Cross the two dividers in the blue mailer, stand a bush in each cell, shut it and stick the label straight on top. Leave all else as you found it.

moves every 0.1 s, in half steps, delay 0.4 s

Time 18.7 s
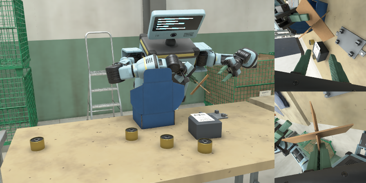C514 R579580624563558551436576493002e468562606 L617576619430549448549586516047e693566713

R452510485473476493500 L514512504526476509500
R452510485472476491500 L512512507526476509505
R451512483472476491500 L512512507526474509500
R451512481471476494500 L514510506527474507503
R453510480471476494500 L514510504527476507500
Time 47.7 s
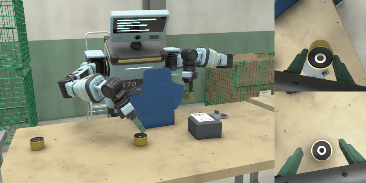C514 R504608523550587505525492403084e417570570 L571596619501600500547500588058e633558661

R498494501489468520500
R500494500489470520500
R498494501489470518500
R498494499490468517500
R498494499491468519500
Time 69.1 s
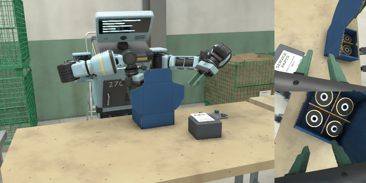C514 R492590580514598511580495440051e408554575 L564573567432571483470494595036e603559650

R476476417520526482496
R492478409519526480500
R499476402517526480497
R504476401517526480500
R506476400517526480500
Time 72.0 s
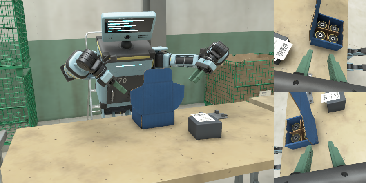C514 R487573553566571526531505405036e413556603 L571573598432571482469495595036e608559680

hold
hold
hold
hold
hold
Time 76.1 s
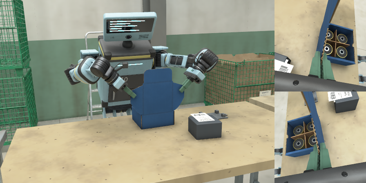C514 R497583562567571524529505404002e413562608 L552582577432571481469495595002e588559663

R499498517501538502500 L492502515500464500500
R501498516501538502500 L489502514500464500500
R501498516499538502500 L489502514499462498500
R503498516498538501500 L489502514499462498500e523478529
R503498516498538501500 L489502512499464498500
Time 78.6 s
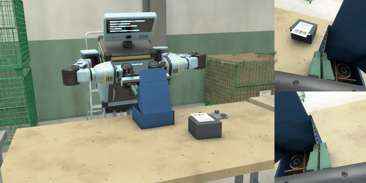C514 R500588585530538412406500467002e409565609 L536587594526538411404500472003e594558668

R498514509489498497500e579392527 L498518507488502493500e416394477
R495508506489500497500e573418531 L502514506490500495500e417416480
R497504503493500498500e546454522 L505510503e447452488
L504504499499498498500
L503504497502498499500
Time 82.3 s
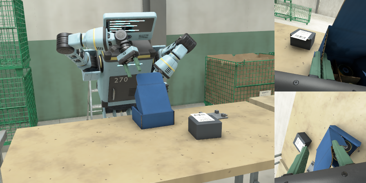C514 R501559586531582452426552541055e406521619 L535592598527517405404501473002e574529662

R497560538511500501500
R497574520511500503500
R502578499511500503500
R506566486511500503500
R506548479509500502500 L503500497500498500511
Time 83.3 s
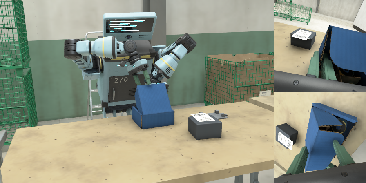C514 R509580594531591472430542558058e414530614 L535593598528517406404501472013e574529662

L490508536502500499500
L488508545511500503500e501490504
L489506543521500506500e506480513
L491504532519500507500
R500506500 L496504522516500506500
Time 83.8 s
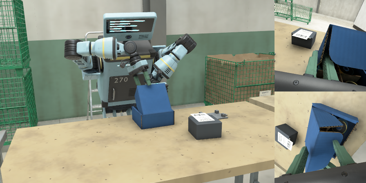C514 R509580594531591472430542557058e414530614 L534593602528518406404501472013e574530661

R496518507496500499500 L512502511514496504500
R494534516491500498500 L531502508512492505503
R492548521487500498500e489504499 L548504507517488508500e541486532
R492552521484500496500e489506499 L561504509522486510503e558496543
R494548516486500496500e493510498 L564502511524484510500e574518547
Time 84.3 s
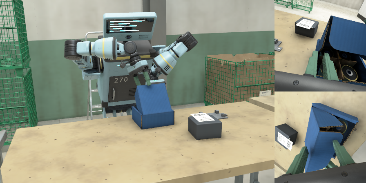C514 R509581595532590471430543557058e413530614 L533594610528534410404500471013e577526665

R495540512491500496500 L561506509521486508500e565522546
R497524505 L548504507517490508500e542508538
L529500506512492505500
L513500502
hold
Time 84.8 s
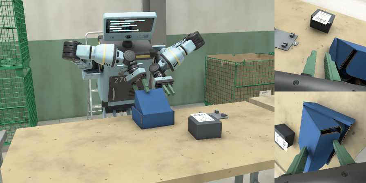C514 R507593601535585461432552551059e411532613 L549595612535553422409499459019e593528676

hold
hold
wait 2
L501500498
hold
hold
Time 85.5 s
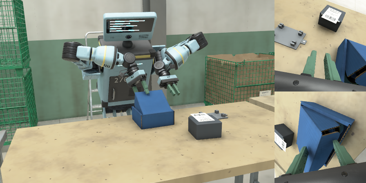C514 R507594601535585460432552551059e411532613 L553595613536557426410500456019e596528679

hold
R499514496498500501500 L506502492507504496500e509512504
R501528496496500499500 L514502485514510492500e518516511
R501532496494500500500 L523502479519516488500e518504518
R498526501496500501506 L528502473522520483500e515502516
R492514507505500503500 L529500471522524481500
R487506512514500506510 L529502471522526483503e515504516
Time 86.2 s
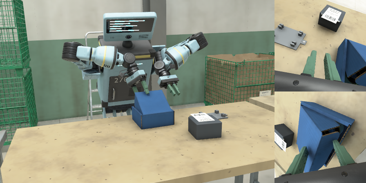C514 R507595601536584460432553551059e411534613 L554596612536559428409503458019e598529680

R483500513516498506500 L531500470520526482500e517508516
R485498513516498504500 L531500470517528480500e515520510
R490500509509500504500 L530500468515528479500e513514509
R497502505 L530498468513528480500
R498520509505500503500 L531498470510530478500
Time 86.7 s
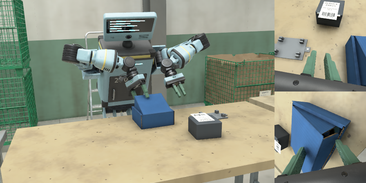C514 R505599603534587464431549553070e410535612 L562596604532568434405525480022e602530684

R496538514507500504500 L530498468508530477500e508508506
R495546512505500503500 L530498468506530477500e512518507
R496544509 L530498468503530476500
R499538504 L530496468501530475500
R499530502 L528496469499528475500
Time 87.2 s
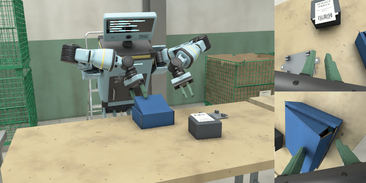C514 R503602605532590470430543557070e410537612 L570596596528570434411545510022e604532686

R499518502 L528498469497528476500
R500504500 L528498469497528474500e512522507
R500480500e499482504 L528496469494526473500
R499456498500498500493e494472508 L528496469490526474500
R490436493496492501500e479464512 L527494469488524474500
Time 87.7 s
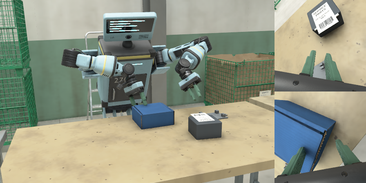C514 R503612607531591471430542557070e411542611 L578595587525565428430563534022e605535687

R476432482493484504485 L525496472488524472500e509524504
R465446473492476507500 L525492472488522472500e512528507
R457468467488470510495 L526496474486520473500e512532507
R456476465488470508500 L521492471484520473500e512536507
R459480468488472508497e472502510 L519496474484518473500e514552506
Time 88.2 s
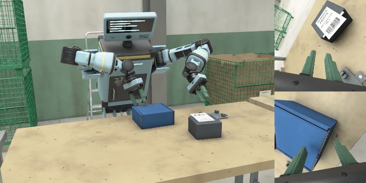C514 R501602606532590471427543553056e406535613 L586594578522553418459581542022e608540688

R470484475490478507500e467500509 L515494479486514479500e513558509
R479490485493484504500e475502507 L513498488490508486500e514556513
R488496493e485502504 L509498495494504493500
Re496500501
R500500500
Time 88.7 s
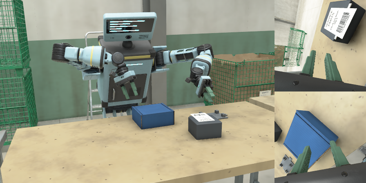C514 R490593597532590470413540527045e394534616 L592592571518536409489593535022e611552690

hold
hold
hold
hold
hold
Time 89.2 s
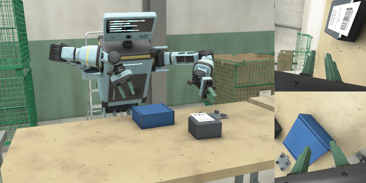C514 R488592596533590470411540522045e392534617 L594592570516532407494595532022e612556691

hold
B498498500
B492492499
B485483498
B478476498
B474472498
B473472498
B476475498
B482481498
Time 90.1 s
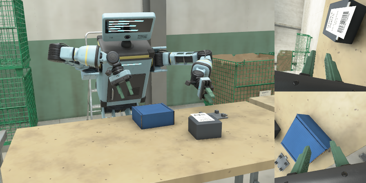C514 R482592598532590470411540523045e384534621 L588592572516533407494595532022e604556694

B489489499
hold
hold
hold
hold
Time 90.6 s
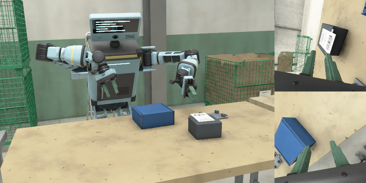C514 R463592607533589469411540523045e368534629 L569591579515532407495595532022e589556700

hold
hold
hold
R508496493497494503497 L502520485e495536491
R516492485493486504500 L502538470e492578486
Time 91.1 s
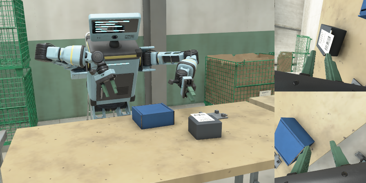C514 R464592606532590469411540523045e368534629 L570592579515532407495595532022e589556700

R527492478491478505496 L505554459e479608479
R532490474490474507492 L507560452e466618477
R535484469488470508500 L511544453e463580471
R537486469488468508495 L510532455e467534466
R539484470486468508500 L507508458e473504466
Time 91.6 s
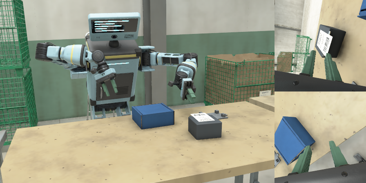C514 R466591604533589469409539515038e371534628 L570597575515533407494594532022e586570697

R537486470486470508496 L505502467499500498478e479496471
R539486470486470508500 L503494480
R539486470486468508495 L500492494
R540486472486468508500
R540490472486468508495 L500500500
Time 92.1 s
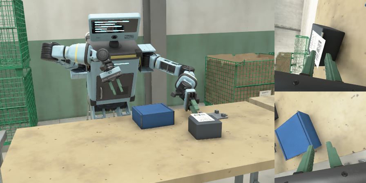C514 R476587596535588469406531484025e381533626 L572606563516533407495594532022e578580689

R540490472486468508500
R542490473486468508500
R542490473486468508500 L501486498
R540490474486470508500 L502468493
R538490474486470508500 L504450484
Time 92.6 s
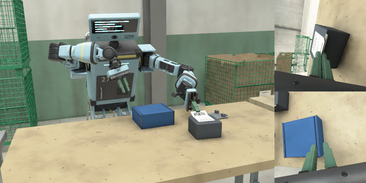C514 R488584588537587469414519452015e392534624 L572605561516533407495595532000e577579688

R538490474488470508500 L504440478
R531492478490476507500 L504432478
R521496486493484504500 L501434483
R510498493496492501500 L476448505500498500500
L447468532500496500500
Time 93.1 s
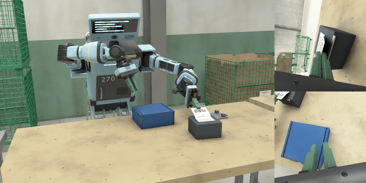C514 R499581581539587469432505427015e405536624 L573597559516533407495595532000e577573685

L426488553500494500500e519504522
L418500561500494500500
L416504562500494500500
R500500500 L415504560500494500500
L415504560500494500500
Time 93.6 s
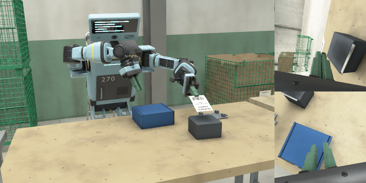C514 R503580579540587470440500420015e409537624 L566584561518533407494594532000e579568686

L413506561500494500500e492480488
L416506562500494500500e488446479
L418504561500492500500e482446474
L418506561e470466467
L421506558500494500500e467482466
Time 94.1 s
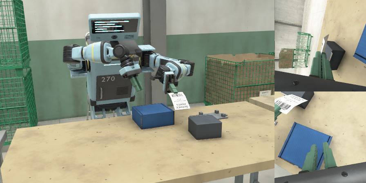C514 R503580579540587470439500420015e408537624 L542584578523533408492594532000e579569687

L436506546500494500500e468494470
L453504532e474498476
L476502517e486500487
L492502507
hold
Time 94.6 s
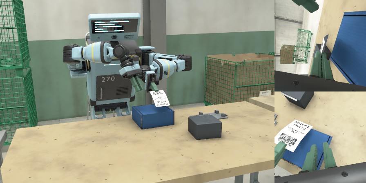C514 R503580579540587470439500420015e408537624 L520586594528532409491595531000e572561679

hold
R515516500 L498518494e492490494
R534534503 L496536493502498501500e486478489
R553556503 L497544497e484472488
R563566502498498501500 L496542501e486470489
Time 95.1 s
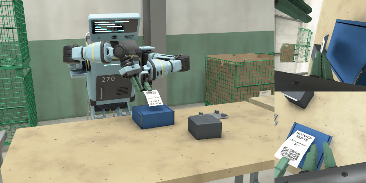C514 R503580579540587470439500420015e408537624 L516586598529532410490595531000e570561678

R562572505 L498542507e482472489
R556566505 L496538509e485472490
R539560505 L495532512e480474489
R523554506 L497528511e483482490
R509536502 L499512504e493490496
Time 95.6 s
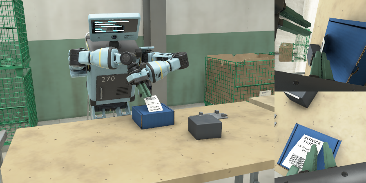C514 R515593580540587470440500420015e423546625 L515596597529533410490594531000e566554674

R502532501 L499506502500500500514e495498497
R500516500 Le500496500
R500516500501500502500
hold
L501498502
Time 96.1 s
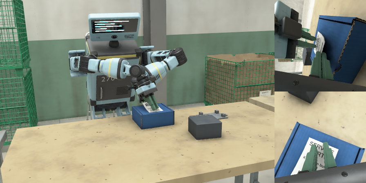C514 R523607581540586470440500420015e429552627 L514602599529533410490594531000e563550672

L495500518
L491496540502500499503
L492486559506500505500
L496478566510500512508
L512484555516500518500
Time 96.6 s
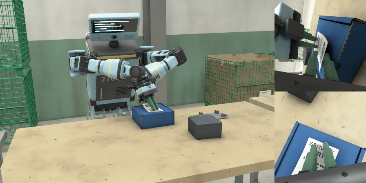C514 R523607581540586469440499420015e429552627 L513602600529533410490595531014e563550673

R500512500 L528492540522500525509
R499498504 L537496533527500528500
R496484516 L535496534527500528508
R488482539 L533494536525500528500
R482496553 L532494539525500528508e551484575
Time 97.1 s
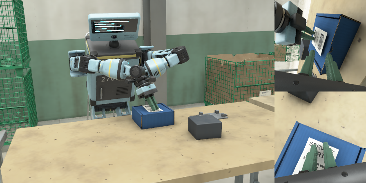C514 R523607581540586469440499420015e429552627 L514598616525544414480590540032e572547681

R486518539e477486494 L532494539525502530500
R496528514 L531494537527502530505
R501520502 L533494536527500528500
R499512502 L533494536525500528504
R498498507 L531492537525500528500
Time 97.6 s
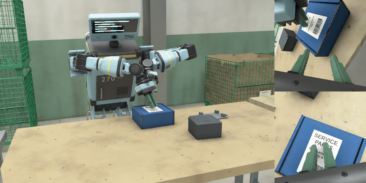C514 R520606589540587469440499420015e423548625 L523597626509568427459569560050e587543701

R495484518 L531492537527500528505
R490484538 L531490537527500528500
R484498553 L530490537525500528504
R488518537 L530492537525500528500
R496528514 L529492535524502526500
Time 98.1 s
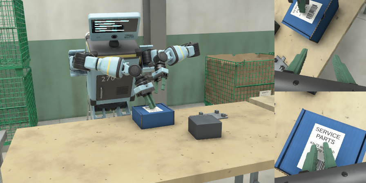C514 R520607591540587469440499420015e422546625 L532595636487583446444539573064e596545720

R498522501 L522494527519502522500
R500512500 L514494519513500515500
R498492501 L507498508
R494468500502498501514 L502500501502500501500
R468442499
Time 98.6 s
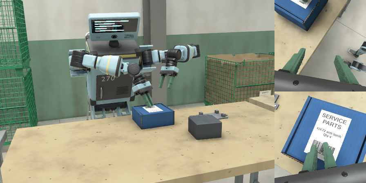C514 R517607599540586469440499420015e419544624 L540592646465587466439506579068e598549732

R440434501502500499528
R421438500
R414444498500500500520e413464500
R414448498e412464507
R419454501500500500510
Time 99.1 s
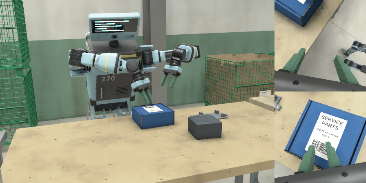C514 R512599599540587470440499420036e411539624 L542592648460587470439500579068e599550733

R438462501
R458476500
R479488498
hold
R500500500
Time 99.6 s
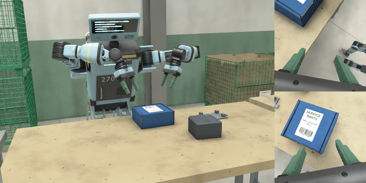C514 R490584599540586469440499420070e389531625 L542592648460587470439500579068e599550733

hold
hold
hold
hold
hold
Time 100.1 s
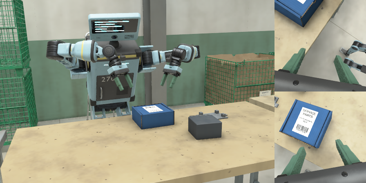C514 R486582599540586469440499420070e386531626 L542592648461587470439500579068e599550733

hold
hold
hold
hold
hold
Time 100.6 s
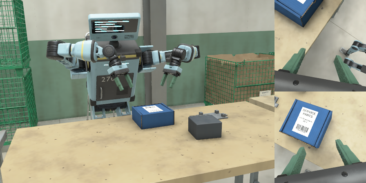C514 R486582599540586470440499420070e386531625 L542592648461587470439500579068e599550733

done
